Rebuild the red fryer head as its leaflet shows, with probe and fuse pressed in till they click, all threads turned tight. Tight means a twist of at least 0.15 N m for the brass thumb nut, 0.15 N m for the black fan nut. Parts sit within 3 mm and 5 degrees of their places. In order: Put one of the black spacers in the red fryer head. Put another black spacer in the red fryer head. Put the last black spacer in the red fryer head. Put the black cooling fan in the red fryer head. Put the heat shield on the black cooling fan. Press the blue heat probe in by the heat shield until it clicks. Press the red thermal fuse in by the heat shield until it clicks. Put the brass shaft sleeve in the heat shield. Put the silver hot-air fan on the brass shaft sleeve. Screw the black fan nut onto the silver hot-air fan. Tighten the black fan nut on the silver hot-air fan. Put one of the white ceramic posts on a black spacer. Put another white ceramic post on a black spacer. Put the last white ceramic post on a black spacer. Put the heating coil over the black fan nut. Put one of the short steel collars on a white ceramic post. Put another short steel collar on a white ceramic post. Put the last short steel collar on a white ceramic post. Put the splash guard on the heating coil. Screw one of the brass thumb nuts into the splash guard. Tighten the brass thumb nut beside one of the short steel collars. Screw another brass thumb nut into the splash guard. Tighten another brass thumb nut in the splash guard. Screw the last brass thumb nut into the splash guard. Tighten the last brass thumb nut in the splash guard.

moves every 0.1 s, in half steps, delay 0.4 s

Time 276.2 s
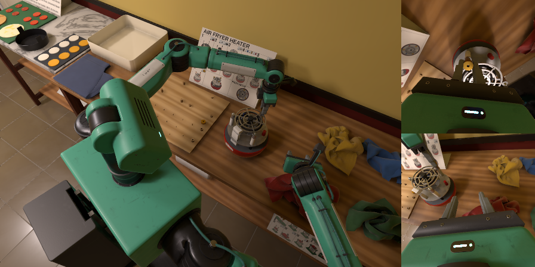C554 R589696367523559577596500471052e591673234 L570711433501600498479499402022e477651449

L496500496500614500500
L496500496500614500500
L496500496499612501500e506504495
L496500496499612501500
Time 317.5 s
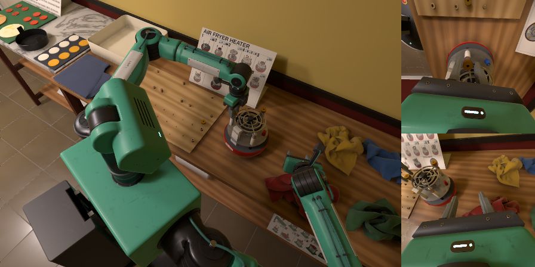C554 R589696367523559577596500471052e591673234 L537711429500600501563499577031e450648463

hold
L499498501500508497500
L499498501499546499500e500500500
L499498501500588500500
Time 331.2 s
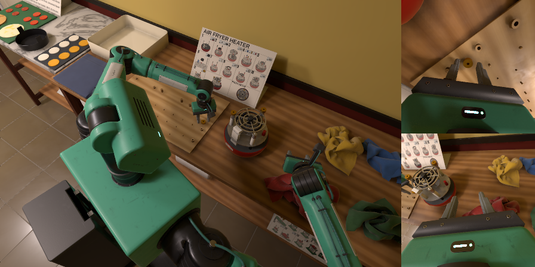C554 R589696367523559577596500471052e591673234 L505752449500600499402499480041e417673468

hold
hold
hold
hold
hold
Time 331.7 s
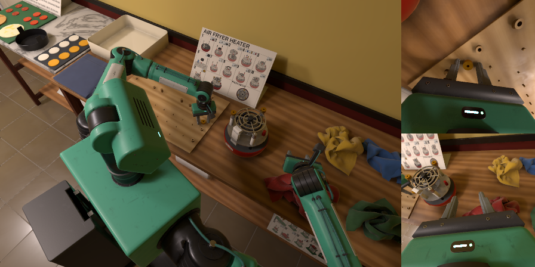C554 R589696367523559577596500471052e591673234 L505753449500600499402499480024e417673468

L499474499
L500448497500496500500e500474503
L503422495500490500500
L506406492500484500500
L514398485500480500500
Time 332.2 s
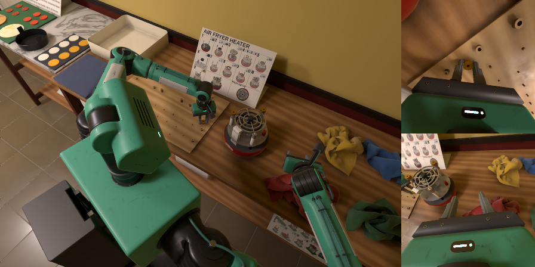C554 R589696367523559577596500471052e591673234 L505752449500600499402499480024e417673468

L523398477500478500500
L534404469500478500500e540462502
L543410461500478500500e552458499
L549418453499478501500
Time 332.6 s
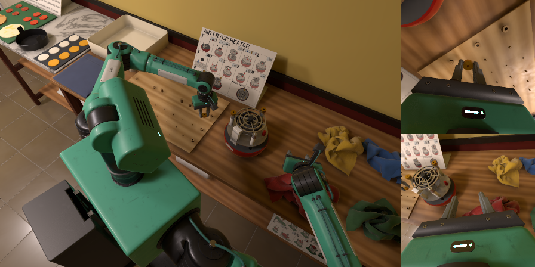C554 R589696367523559577596500471052e591673234 L506733447500600499405500470024e417665469

L554426446499478501500
L561436443500478500500
L567444437499478499500
L570454435499478499500e593470476
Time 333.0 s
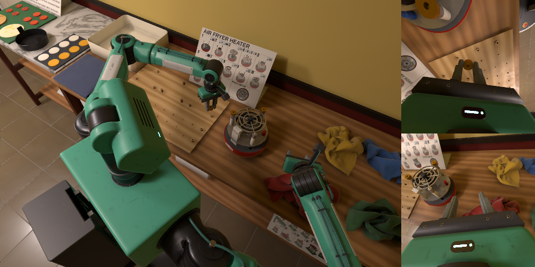C554 R589696367523559577596500471052e591674234 L515714439500600499411499455024e426657468

L573464432500478500500
L575474431500478500500
L576482429499478499500
L576492429499478499500
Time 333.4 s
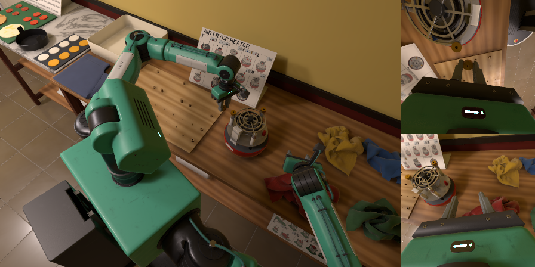C554 R589696367523559577596500471052e591674234 L529703427499600499419499441024e444651465

L572504431499480499500e589496453
L562520440501482499500
L548532455500484497500
L526540475499488499500
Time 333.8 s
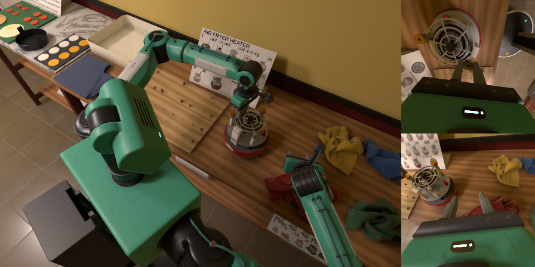C554 R589696367523559577596500471052e591673234 L546699412499600498430498428024e464648457

L509534492
L499520499
L497506500
hold
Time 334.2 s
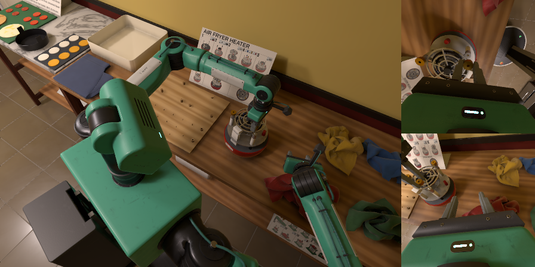C554 R589696367523559577596500471052e591673234 L557705402500600498439498421024e476650450

hold
hold
hold
L494498502
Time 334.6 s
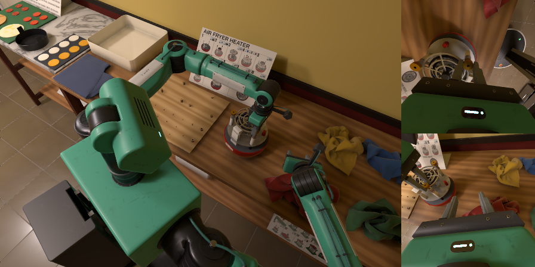C554 R589696367523559577596500471052e591673234 L557708402500600498439498420024e476652449

hold
hold
hold
L494502500503498500500
L494506500
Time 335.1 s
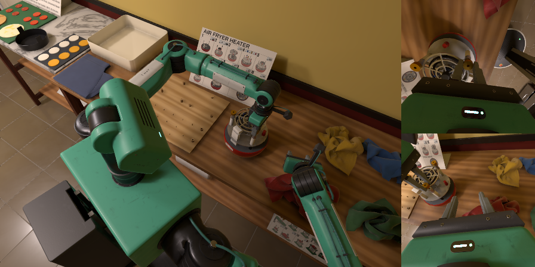C554 R589696367523559577596500471052e591673234 L557708402500600498439498421024e476652450

L497510500
L497510500
hold
L494502500
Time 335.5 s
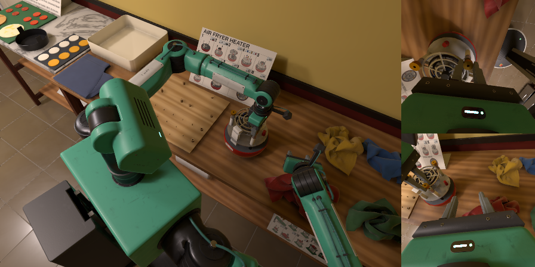C554 R589696367523559577596500471052e591673234 L557709402500600499440499420024e476652450

hold
hold
L494502500500544500500e501500499
L496500498500588500500
L496500498500608500500
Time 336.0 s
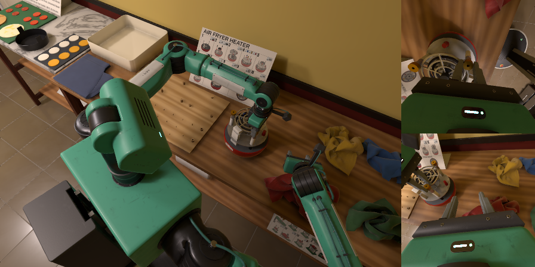C554 R589696367523559577596500471052e591673234 L557710402500600499440500420024e476653450

L494500500500612500500e506510498
L494500500500612500500
L494500500500612500500
L494500500501612501500e503504497
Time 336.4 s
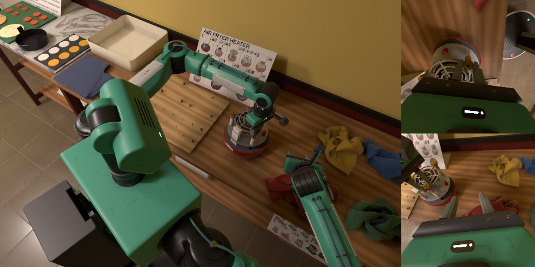C554 R589696367523559577596500471052e591673234 L557710402500600499409500458024e476654450

L494500500501612501500
L494500500501612501500
L494500500501612501500e503502497
L494500500501612501500
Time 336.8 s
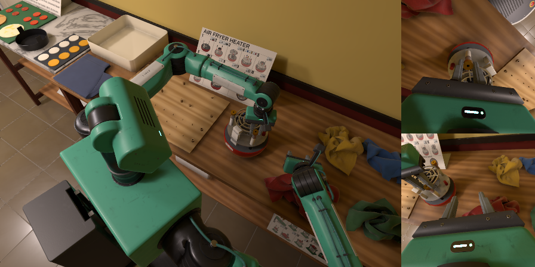C554 R589696367523559577596500471052e591673234 L557710402500600499407500537024e477655450

L494500500501612501500
L494500500501612501500e501504499
Re501492501 L493500501501604501500
L493500501501568501500
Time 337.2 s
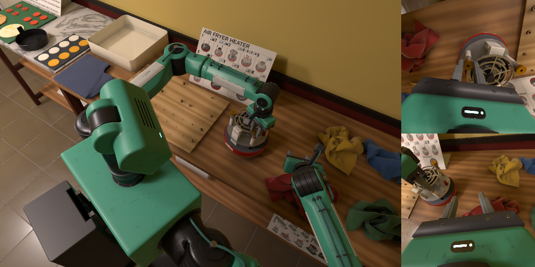C554 R589696367523559577596500471052e592674234 L557710402500600500462500592024e477655449

hold
hold
hold
L493500501501502501510
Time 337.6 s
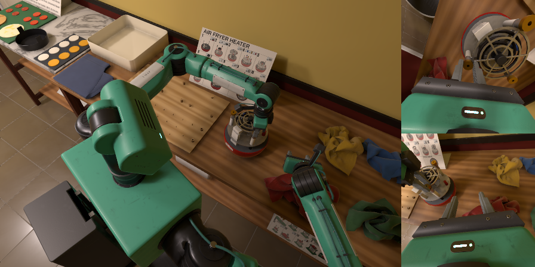C554 R589696367523559577596500471052e592673234 L557710402500600500528500596024e477655450

L493500501501502501507
L497498500503492500500
L499498499501454499500
L499498499500414500500
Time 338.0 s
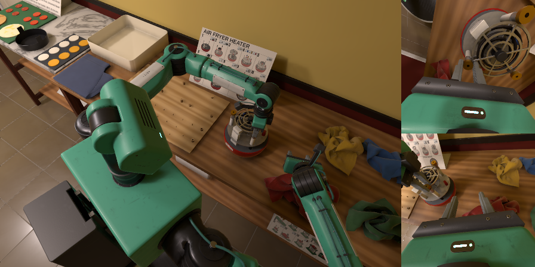C554 R589696367523559577596500471052e592673234 L557710402499600500531500595034e477655450

L497498500500392500500
L496498501500386500500e501496499
L496498498499386499500
L497496500499388499500
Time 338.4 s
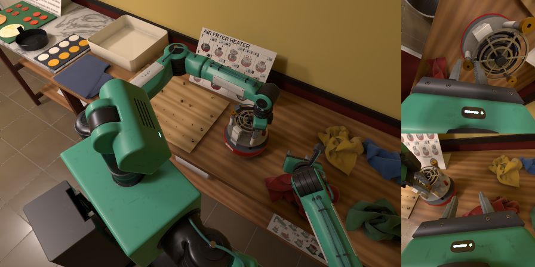C554 R589696367523559577596500471052e592673234 L557710402499600501500499600031e477656449

L497498500500388500500e501496499
L497498500500386500500
L497498500500386500500
L497498500500388500500e501496499
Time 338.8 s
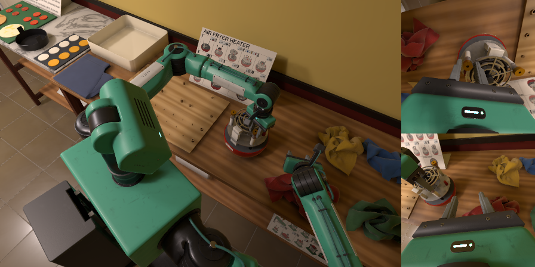C554 R589696367523559577596500471052e592673234 L557710402499600499426500568031e477655450

L497498500500388500500
L497496500500388500500
L497498500500386500500e501498499
L499498501500386500500
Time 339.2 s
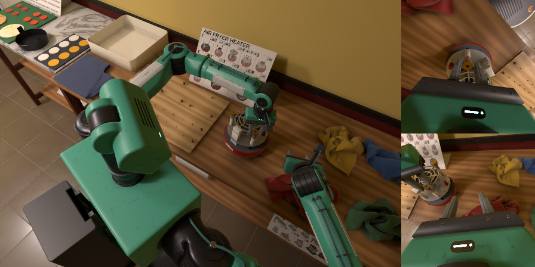C554 R589696367523559577596500471052e592673234 L557710402499600499400499492031e476654450

L497498500500388500500e501492499
L497500500500388500500
L496498501501386499500e497490500
L496498501500386497500
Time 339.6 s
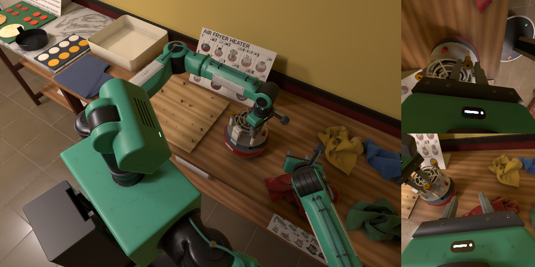C554 R589696367523559577596500471052e592673234 L557710402500600499438499421031e476653450

L499496501499388499500
L497498500499388499500e501492499
L496500501500388500500
L497498500500386500500
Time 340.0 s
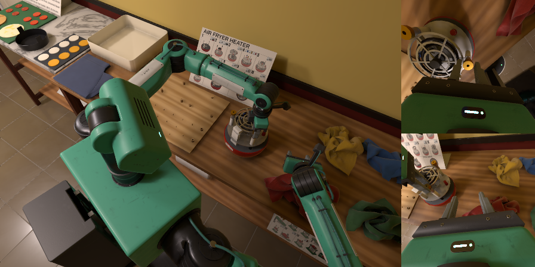C554 R589696367523559577596500471052e592673234 L557710402501600500516500401031e476651450

L497498500500386500500e506492495
L497496500499388499500
L497496500499388499500e500486497
L494498500500386500500
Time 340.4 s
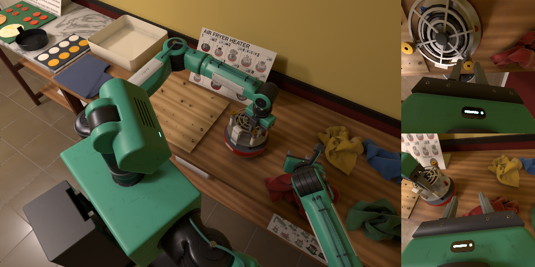C554 R589696367523559577596500471052e592673234 L557710402501600501583500444031e476650449

L497498500500386500500
L497498500500396500500
L497498500500434500500
L497498500501474499500
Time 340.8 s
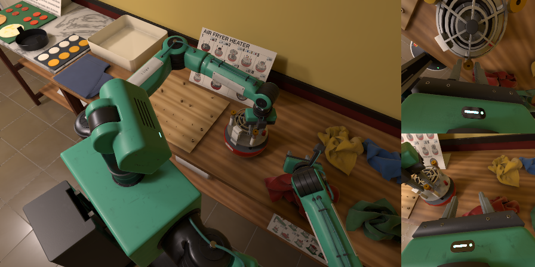C554 R589696367523559577596500471052e592673234 L557710402500600501597500523031e476647449

hold
L496498501500500500469
hold
hold
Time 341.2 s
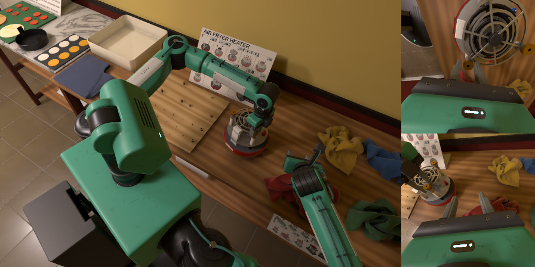C554 R589696367523559577596500471052e592673234 L557710402499600501574500567031e477647448

hold
L496498498500508500500e501496499
L496498498500546500500e500500500
L497498500500588500500
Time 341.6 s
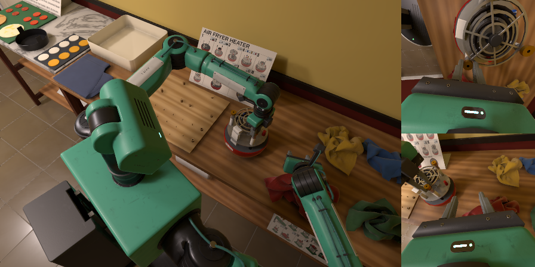C554 R589696367523559577596500471052e592673234 L557710402499600501574500567023e477647448

L497498500500608500500
L496498498500614500500e501512501
L496498498500614500500
L496498498500614500500
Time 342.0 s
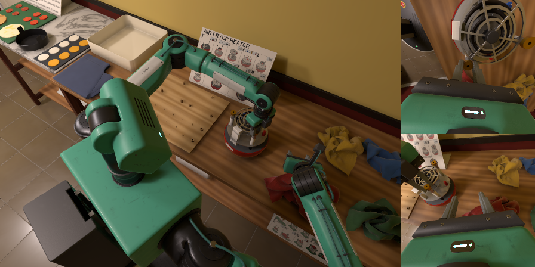C554 R589696367523559577596500471052e592673234 L557710402500600501591499541023e477647449

L496498498501612501500e500508500
L494498500501612501500
L494498500501614501500
L494500500500614503500e504510499
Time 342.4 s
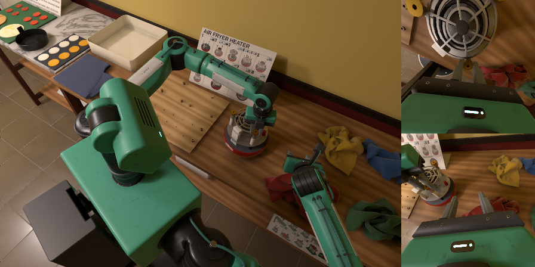C554 R589696367523559577596500471052e592672234 L557710402501600501592499461023e476649449

L494500500500612503500
L494500500501612501500
L494500500500614500500e500508500
L494500500500614500500
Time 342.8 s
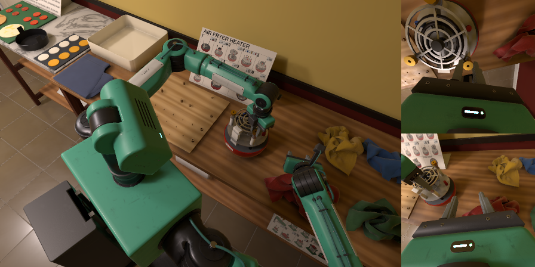C554 R589696367523559577596500471052e592673234 L557710402501600500534499406023e476651450

L494500500501612501500
L494500500501612501500e507508496
L494500500501614501500
L494500500500614500500
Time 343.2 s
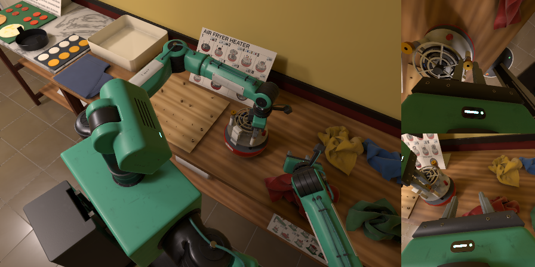C554 R589696367523559577596500471052e592673234 L557710402501600499454500411023e476652450

L494500500500612500500e501506499
L494500500501612501500
L494500500501614501500
L496500501501614501500e506510498
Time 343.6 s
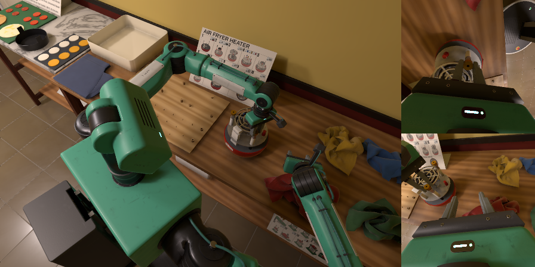C554 R589696367523559577596500471052e592673234 L557710402500600499404500474023e476654450

L496500501500614503500
L496500501500612500500e501500499
L496500501500612500500
L496500501501612501500
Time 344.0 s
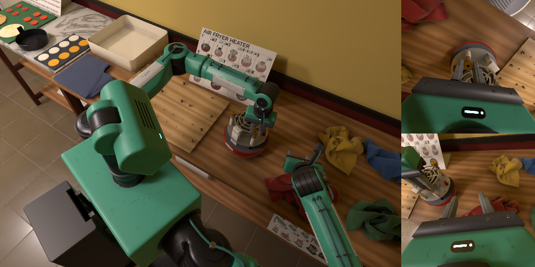C554 R589696367523559577596500471052e592673234 L557710402499600500415500553023e477655449

L496500501501614501500e501502499
L496500501500606500500
L496500501500568500500
hold
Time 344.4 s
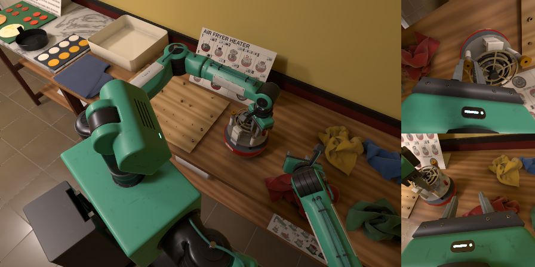C554 R589696367523559577596500471052e592673234 L557710402499600500480500598022e477656449

L494500500500504500500
hold
L494500500500500500510
L494500500500500500509
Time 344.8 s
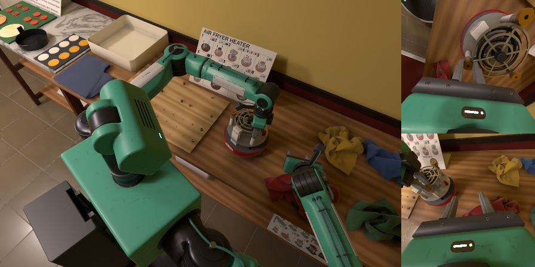C554 R589696367523559577596500471052e592673234 L557710402499600500531500595022e477656449

L497498500
hold
L497498500500492500500
L497498500500454500500
